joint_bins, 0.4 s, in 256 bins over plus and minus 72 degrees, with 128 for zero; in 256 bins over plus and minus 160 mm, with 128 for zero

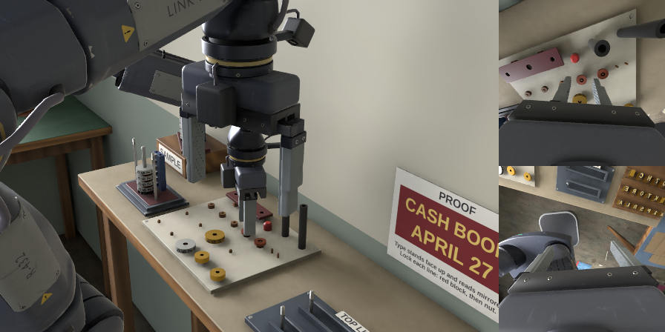R joints -5 -24 1 103 -20 102 3, 231 -307 300, 0 0 -100, 0 -100 0, 110. L joints -26 63 7 60 -25 70 -1, 554 -61 30, 0 0 -100, -66 -75 0, 41. Torso joints 490. Camera -198 -657 567, 72 56 -41, 62 -79 0

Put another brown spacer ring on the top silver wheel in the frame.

128 128 128 128 128 128 128 255 128 128 128 128 128 127 128 72 128
